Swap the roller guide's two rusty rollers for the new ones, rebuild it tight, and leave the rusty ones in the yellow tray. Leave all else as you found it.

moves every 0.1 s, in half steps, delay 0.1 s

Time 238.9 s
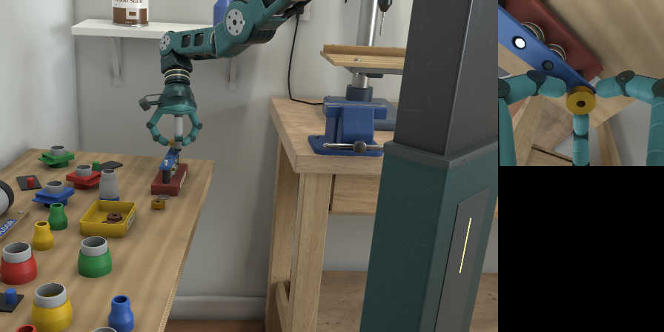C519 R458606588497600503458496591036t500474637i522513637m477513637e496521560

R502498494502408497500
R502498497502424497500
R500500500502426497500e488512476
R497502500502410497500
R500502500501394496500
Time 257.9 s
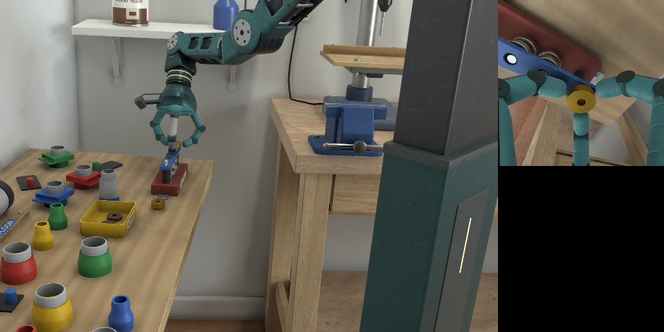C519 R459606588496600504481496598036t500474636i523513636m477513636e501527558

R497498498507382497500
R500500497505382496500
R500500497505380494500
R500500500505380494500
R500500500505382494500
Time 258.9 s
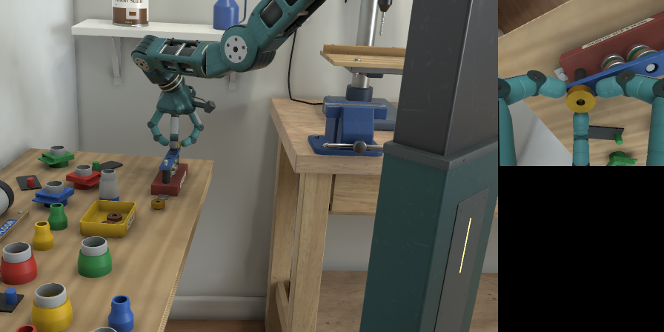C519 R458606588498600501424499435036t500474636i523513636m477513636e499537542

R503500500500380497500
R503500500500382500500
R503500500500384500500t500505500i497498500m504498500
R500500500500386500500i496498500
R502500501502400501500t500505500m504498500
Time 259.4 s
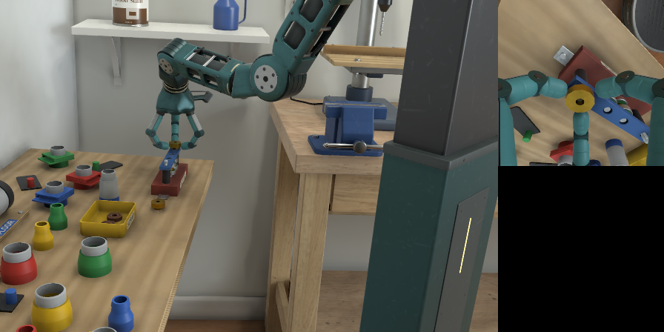C519 R458606587501600499532499405030t500477637i521512636m479512637e517550532

R502500501502442501500t500498500i496498500m504497500
R500500500502480501500i496498500m504497500
Rt500500499i500500499m501500499
R500502500500500500500t500504498i496498497m504498497
Rt500507496i492495494m508495494
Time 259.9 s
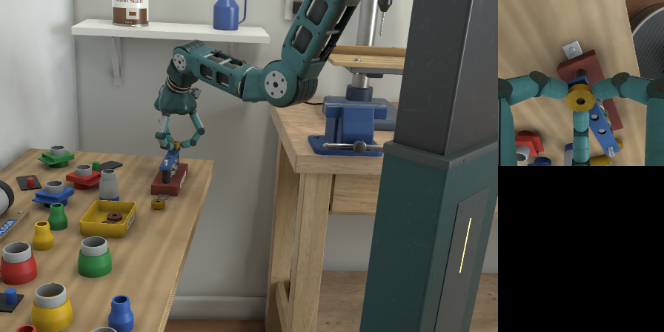C519 R458606588500600500556500417027t500477636i519511636m482510636e520551532

R502500501500510500500t500510494i487492491m513492490
R501500498498550499500t500515490i479488483m520488483
R501500498498590499500t500519487i476486478m525486477
R500498500500610500500t500517489i478487482m522487481
R500498500502614501500t500518488i476486480m524486479
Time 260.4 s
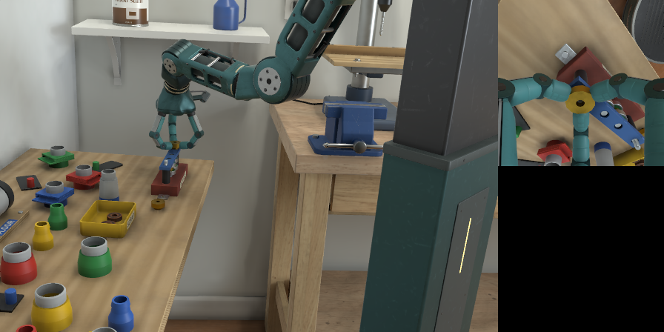C519 R458607588500600499504499400022t500480634i517510634m484509635e514549533

R500498500502614501500
R500498500502612501500
R500496500500612503500
R500496500499612504500
R500498500499614504500
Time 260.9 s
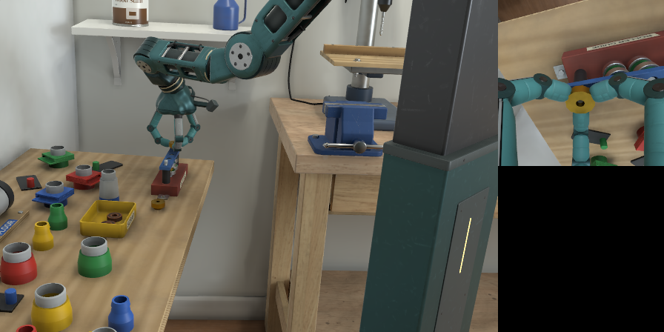C519 R458607588498600501416499446022t500480634i516509634m483510635e499537542

R500496500501614506500
R501496498500612507500
R501498498498612506500
R501498498496612505500
R501496498495612506500t500516490i478488482m523487480
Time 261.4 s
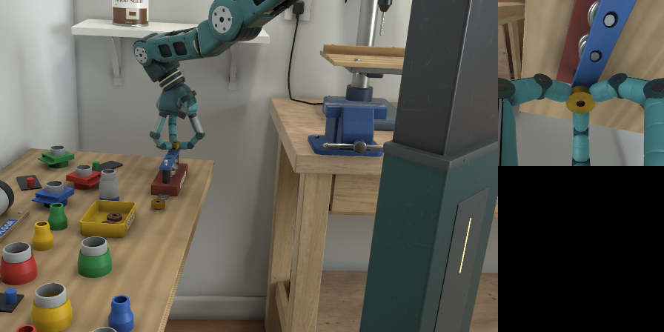C519 R458607588496600504411495545022t500480634i517510635m483510635e492521555

R501496498495612506500t500513492i482490486m519489484
R501498498495612504500t500515491i479489483m522488482
R501498498493612503500t500517489i477487480m524486479
R501498498493612503500t500518488i475487478m525486477
R501498498496614502500
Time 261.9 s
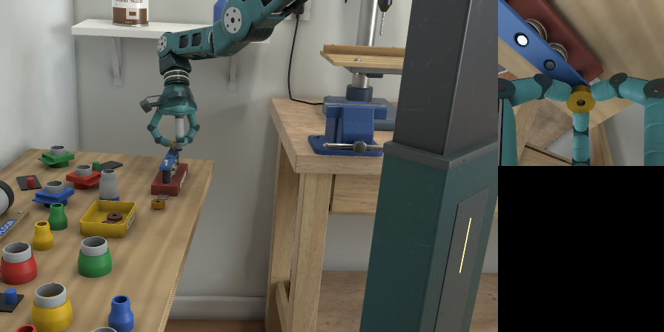C519 R458606588497600503482497598022t500480634i517510635m483510635e499525559

R501498498496614502500
R501498498497614500500i475487478
R498498499497616500500
R500498500497616500500
R501498498500612500500
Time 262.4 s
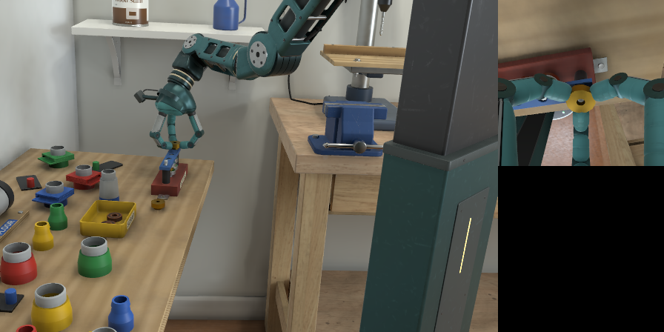C519 R459606588501600499581500558022t500480635i517510635m484509635e515543548

R498498499502598501500
R497498500502582501500t500519486i475486477m522487479
R497498500502576501500
R497498500503574500500
R496498505504574498500
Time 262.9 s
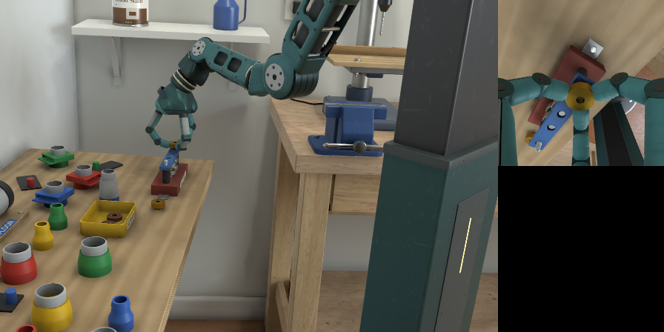C519 R459606587500600498600500493022t500479635i518510635m487508634e521549539

R498498506503568500500t500520486m520489481
R499496502502542501500
R499496502504518501500m522487480
R499498504503506500500
hold
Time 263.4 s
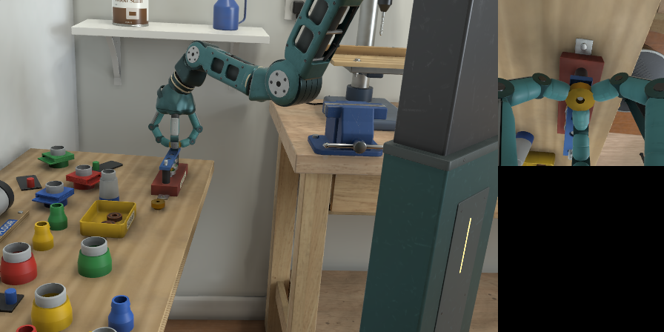C519 R459606587500600499590500457022t500479635i518510635m486508634e522551534

R498496506
Rt500515490i481489486m516491487
Rt500504498i493496497m505497497
R499498504503500500500t500499500i499500500m500500501
R498498506t500499500i501500500m499500500
Rt500499499m499500499
Rt500498499i501501499m499501499
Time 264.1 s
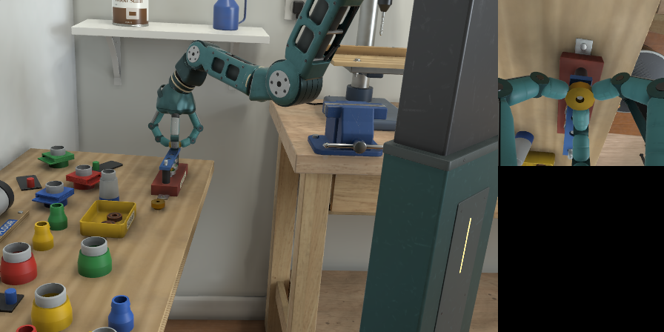C519 R459606587499600500590501457027t500476636i519511636m484509636e522551534

Rt500495499i504502499m495503499
Rt500496500i505503500m493504500
R502498501t500498501m493504500
R503492500i502501501m496502501
R501484498i500500501m499500501
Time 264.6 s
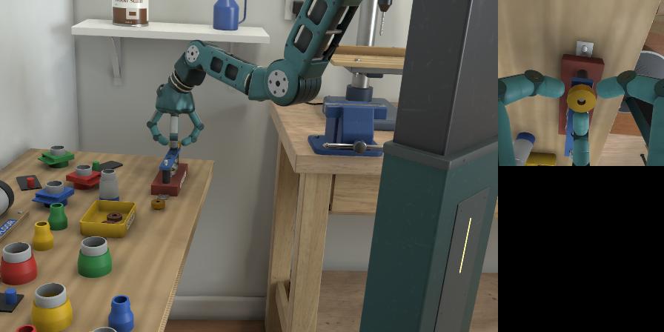C519 R458606588500600500590501457038t500472636i524514635m477513635e522551534

R500468500
R499458494500494500500
R500460473498476499500
R498470444498454499500
R497482419500432500500
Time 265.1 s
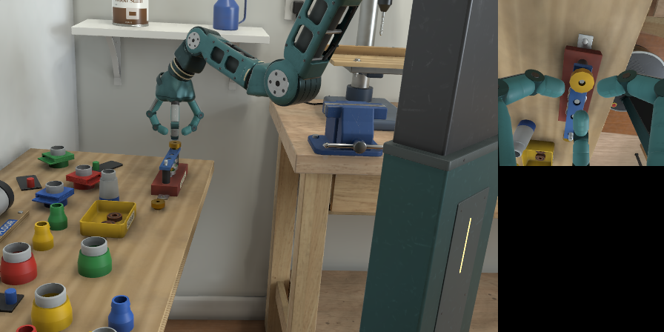C519 R458597584500600500595500468039t500472636i524514636m476514636e523552533

R496492403500416500500
R496500396498410499500
R495500395498408499500
R495500395498406499500
R494502396497406500500
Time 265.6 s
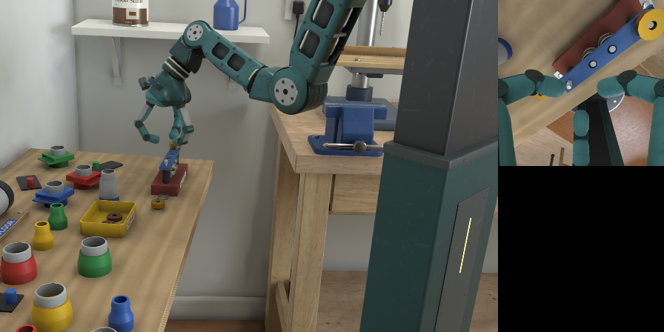C519 R457595557500600501590499544038t500472636i524514636m476514636e524554526

R495504402497406500500
R497508416498410499500
R497516439498426499500
R497520463498448499500
R499514484498474499500
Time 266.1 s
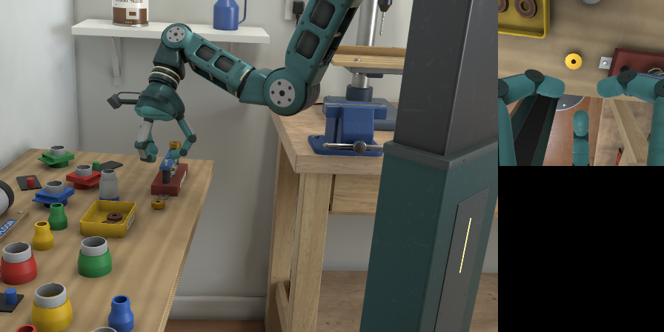C519 R456598536500600501533500594038t500472636i524514636m476514636e520553524

R500504497498492499500
R500500500
hold
R500504500
R502520501
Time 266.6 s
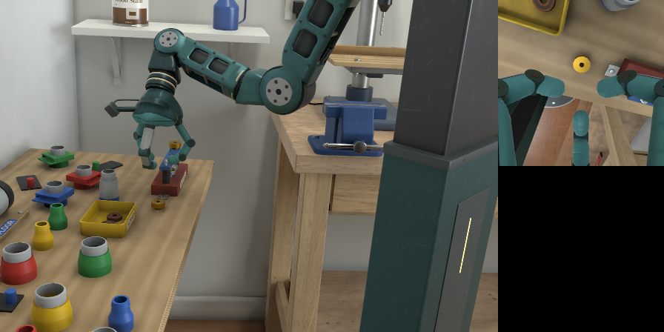C519 R456599535500600500526500596038t500472636i524514636m476514636e519553524

R502540501
R502560501
R502572501
R502562501
R502544501
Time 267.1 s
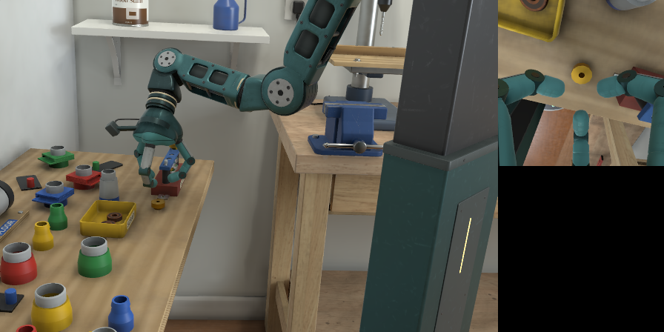C519 R456613535501600500527500596038t500472636i524514636m476514636e520553524

R500520500
R500506500
hold
hold
R500520500
R500540500t500503500i498499500m502499500
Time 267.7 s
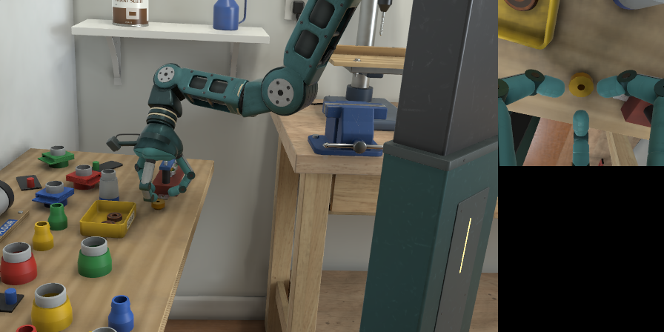C519 R456617535500600500527500596038t500472636i524514636m476514636e520553524

R500534500t500505500i496498500m504498500
R500518500t500505500m504498500
Rt500504500i496498500m504498500
Rt500503500i496498500m504498500
Rt500499500i500500501m504498500
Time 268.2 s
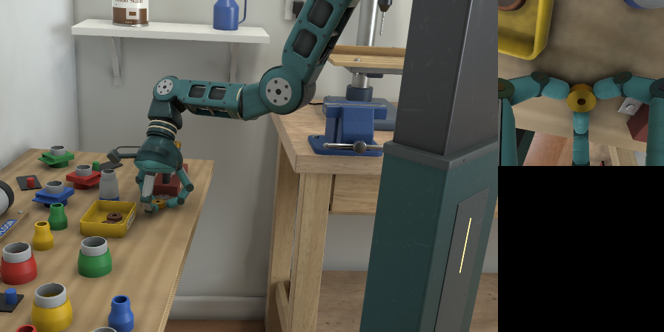C519 R456623535500600500527500596029t500478636i520512636m481511636e519553524

R500500500t500497500i501500500m504498500
Rt500501499i497498498m502499499
Rt500505498i493496496m505497496
Rt500504498i494496497m503498497
Rt500504498i494496497m504497497
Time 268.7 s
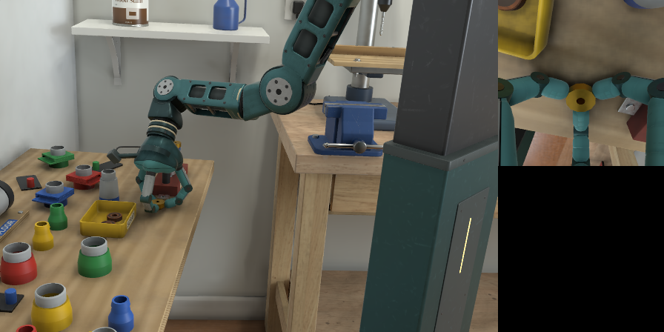C519 R456623535500600500527500596025t500478636i519511636m484509636e519553524

Rt500504498i493496496m505497497
Rt500505498
Rt500505497m506497496
R500494500i492496495
R500486500
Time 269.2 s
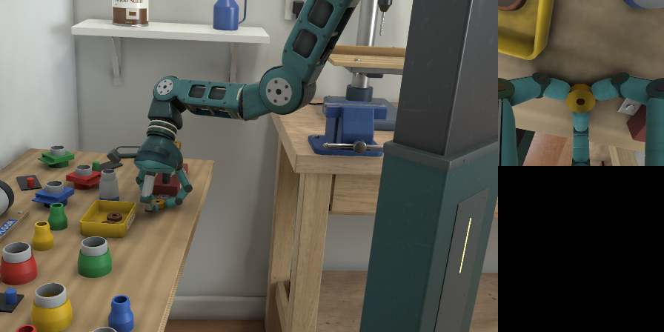C519 R456623535500600500527500596024t500478636i518511636m484509635e519553524

R500478500
R500468500
R500446500
R500426500
R500410500t500506497i491495495m507496496
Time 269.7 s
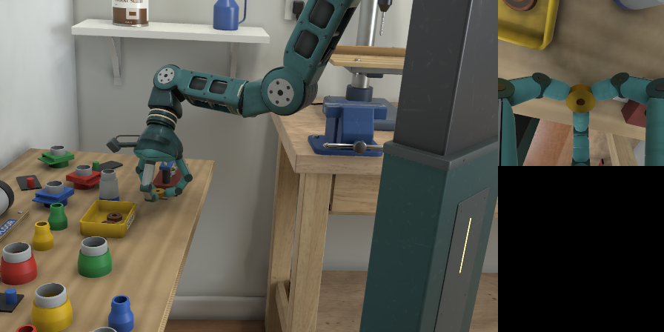C519 R456615535500600500527500596024t500479636i518511636m484509635e520553524

R502408504500502500500t500507496i490495494m508495495
R502428528500516500500i490495494
R503458557500532500500i490495494
R504480580500546500500i490495494
R503494588500552500500
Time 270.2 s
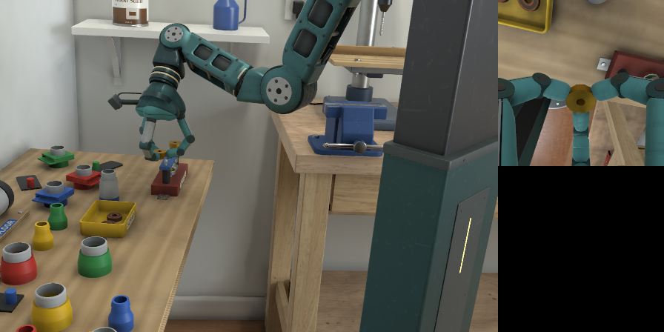C519 R457595543499600500542500591024t500479636i518510636m484509635e520552527

R503502574500548500500
R504504552501536498500
R503502527501518498500
hold
R500500500502500501500
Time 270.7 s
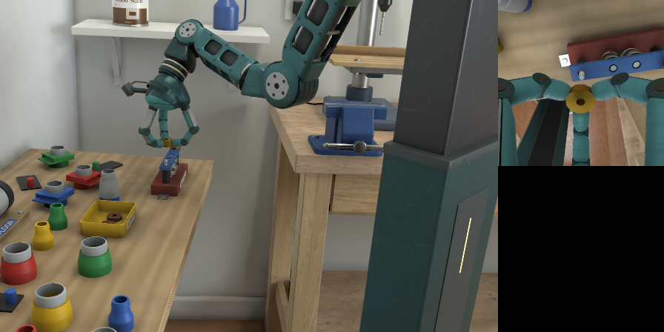C519 R458596558500600500568500573024t500479635i518510636m484509635e520552531

hold
hold
Ri489495494m508496496
R498502499i489495494e501488498
Ri489495494e502476497
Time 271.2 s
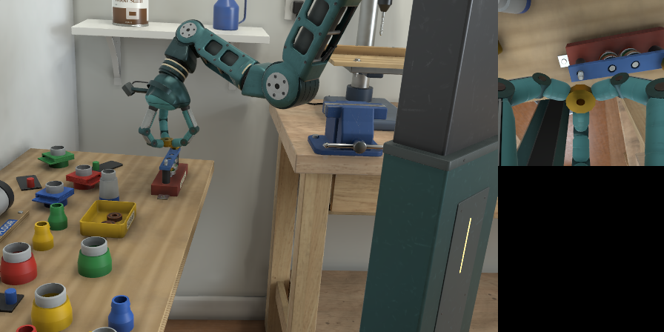C519 R458596558500600500568500573024t500479635i518510636m484509635e521551531

Ri490496494e504470498
Ri490496494e504468498
Ri489496494e504464498
Ri489496494e504464498
Ri489496494e503468500
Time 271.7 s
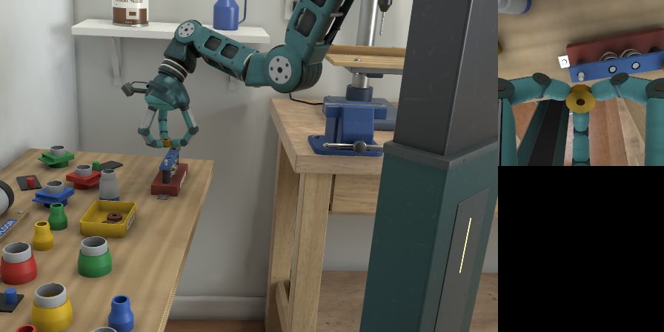C519 R457596558500600500568500573024t500479635i518510636m484509636e521542530

R500498500i489496494e501472498
Ri489496494e500478500
Ri489496494
Ri489496494
Ri489496494
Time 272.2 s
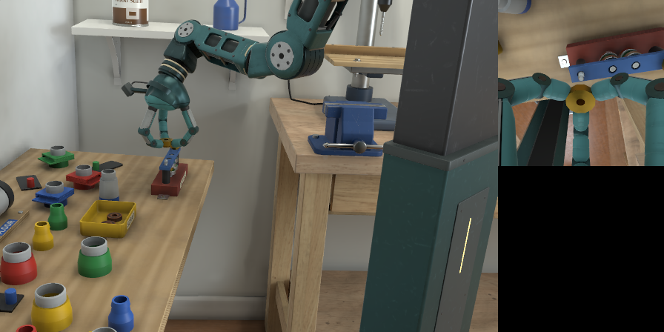C519 R457596558500600500568500574024t500479635i518510636m484509636e522537530

Ri489496494
Ri489496494
Ri489496494
R500504500i489496494
R500518500i489496494
R500528500i489496494
R500532500i489496494
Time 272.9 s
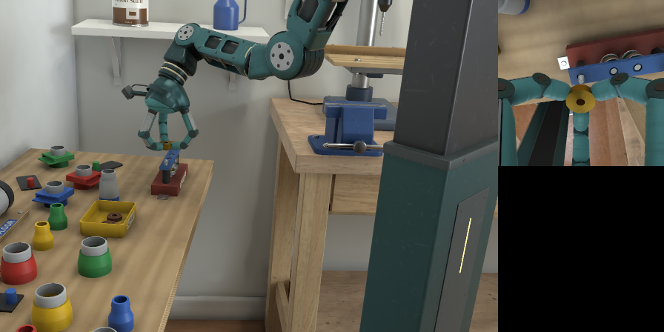C519 R457599558500600500568500574024t500479635i518510636m484509636e522537530

R500528500i489497494
R500522500i489497494
R500514500i489497494
R500510500i489497494
R500506500i489497494
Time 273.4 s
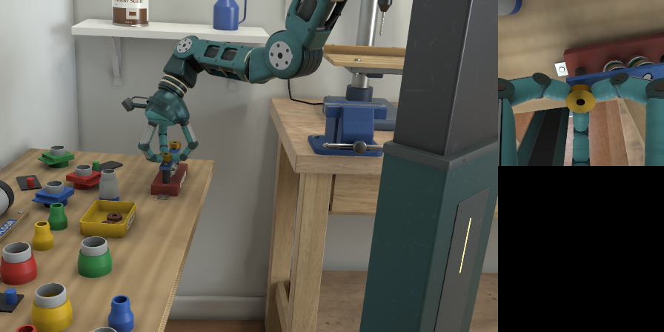C519 R457605558500600500568500574024t500479635i518510636m484509636e521537530

Ri489497494
R500500500i489497494
Ri489497494
Ri489497494
R500500500500478500500i489497494
R500500500498434499500i489497494
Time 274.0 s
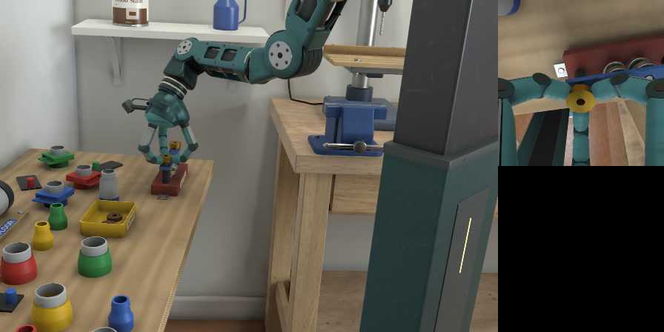C519 R457605558500600500563500577024t500479635i518510636m484509636e520537531

R498500499498398499500i489497494
R498500499498386499500i489497494
R498500499498384499500i488497494
R500498497498382499500i489497494
R500498497498382499500i488497494m509495495
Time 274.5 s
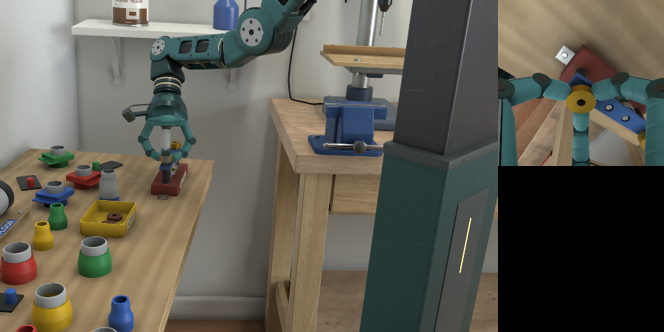C519 R457605558500600500480500598024t500479636i518511636m484509636e507528539

R500498497498384499500i488497494
R500498497498382499500i488497494m508496495
R501500496500382500500i488497493m509495494
R501500498500382500500i489497494
R501500498499382502500i488497494m510495494
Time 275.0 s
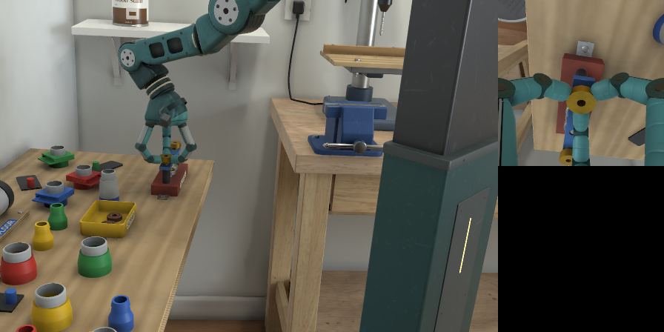C519 R457605558501600499404501530024t500480635i518510636m482510637e493519538

R501500498500382503500t500505497i489498494m511494493
R501500498500382503500i489498494m510495494
R501500498502382501500i489498494m511494493
R501502498503380502500i490499495m510495494
R503502500502380504500i490499495
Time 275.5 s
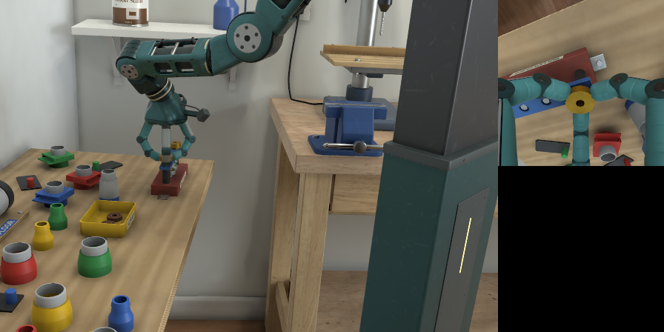C519 R457605557501600499436500423024t500479635i517510635m482510636e506532524

R503500500500382503500i491499496m512494493
R503500500500382503500i491499496m510495494
R500500500500380503500i492500497m512494493
R500500500500384503500i491500496m510494493
R500500500499390504500i492500496
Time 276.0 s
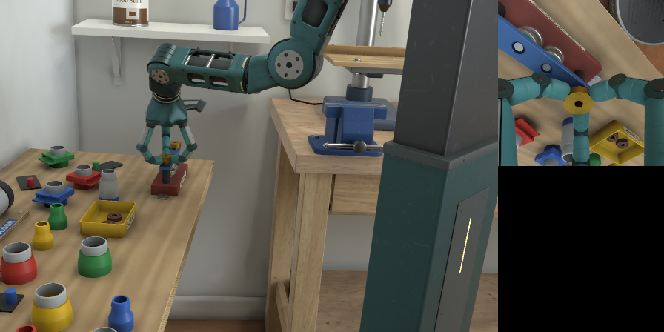C519 R457605557502600499527499404024t500478635i516509635m482510636e521539519

R500500500501404506500i491500496m512493492
R499500502501442506500i492500496m510494493
Ri492500497m511493493
Ri491500496m510494493
Ri491500497m510494494
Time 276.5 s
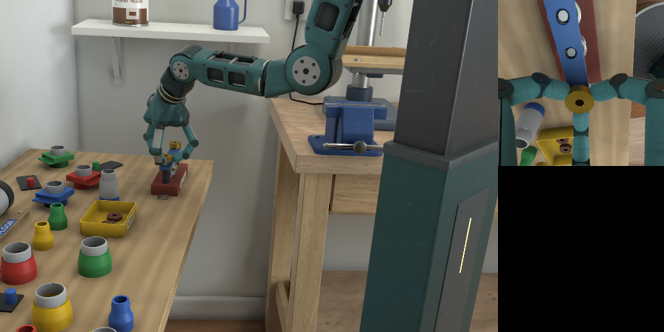C519 R457605557500600500573500432024t500478636i517510635m483510636e530542518

Ri491500496
Ri491500496
R500498500500508500500i491500496m510494493
R500500500500544500500i491500496
R500500500500580500500i491500497m511493493
R500500500500604500500t500506496i492500497m508495494
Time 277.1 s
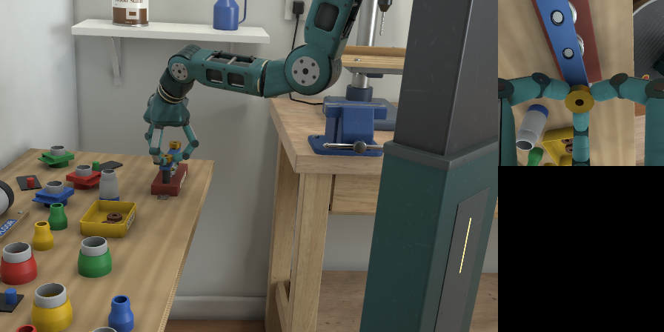C519 R457605557500600500557500418024t500478636i517510635m483510636e527541518

R502500501498614499500t500507496i491500497m510494494
R502500501501620498500i491500496m510494493
R502500501501620498500i491500497
R502500501500620500500i491500497
R503500500498622499500i491500497m509494494
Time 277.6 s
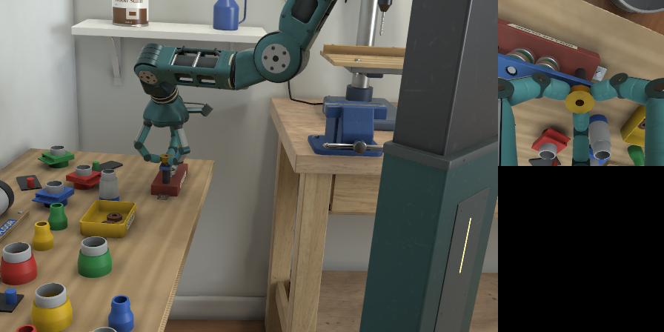C519 R457605557500600500456500410024t500478636i517510635m483510636e509534523

R503500500500622497500i491500497m509494494
R504500501500620497500i491500497m509494494
R503500500498620499500i491500497m510494494
R504500498500620500500i491500496
R504500498500620500500i491500496
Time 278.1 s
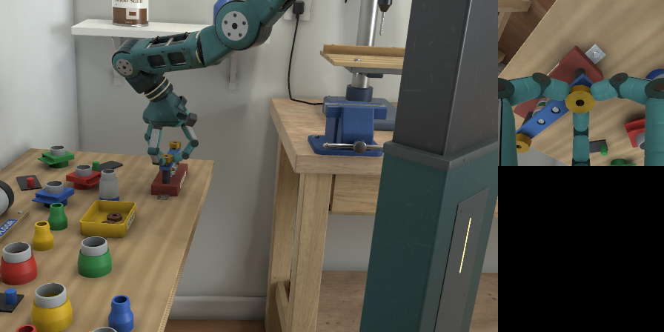C519 R457605558500600500400500499024t500478636i517510636m483510636e494521534

R504500498500620500500i491500497m509494494
R504500498500620500500i491500496m509494493
R504500498500620500500i491500496m510493493
R504500498499620502500i490500496m510493493
R502502497500622503500i490500496m510493492
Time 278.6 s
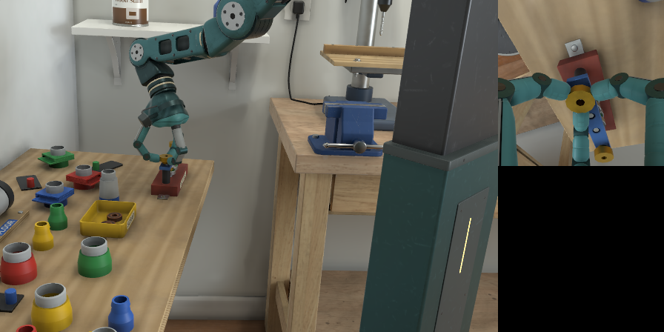C519 R457605558502600500454500589024t500479636i518510636m483510636e502524540

R502500497500622503500i490500497m510493493
R502500497500622503500i490500496m509494493
R501500498502620504500i490500496m510493493
R500500497503620502500i490500496m510493493
R500500497503622502500i490500496m510493493
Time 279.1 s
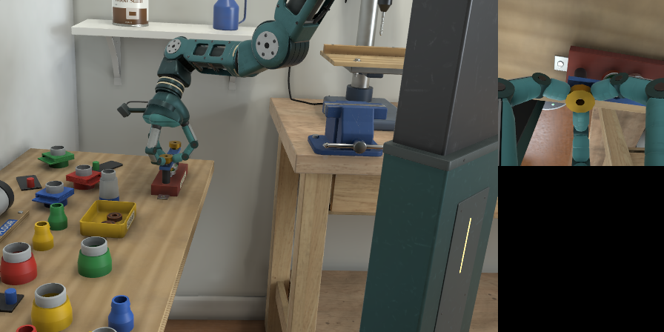C519 R457605558502600500559499581024t500478636i518510636m484509636e520537531

R501500498502622504500i490500496m509493493
R501500498502616504500i490500496m510493493
R498500499503608502500i490500497m510493493
R498500499503586502500t500504498i494500498m506496496
R500500500502544504500t500501500i499500500m501499500
